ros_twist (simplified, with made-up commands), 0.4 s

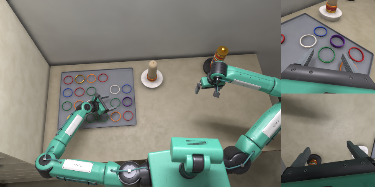R 451 -217 1071, 0 0 -100, 0 100 0, 110. L 568 320 818, 35 -73 -58, -90 -43 0, 84. Base. Camera -56 220 2281, 41 -6 -91, -15 -99 0

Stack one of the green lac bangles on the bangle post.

right_twist: {linear: {x: 0.000, y: 0.000, z: 0.000}, angular: {x: 0.00, y: 0.00, z: 0.00}}
right_gripper: {position: 0.110}
left_twist: {linear: {x: 0.006, y: -0.015, z: -0.010}, angular: {x: 0.00, y: 0.00, z: 0.00}}
left_gripper: {position: 0.084}
cmd_vel: {linear: {x: 0.000, y: 0.000}, angular: {z: 0.000}}
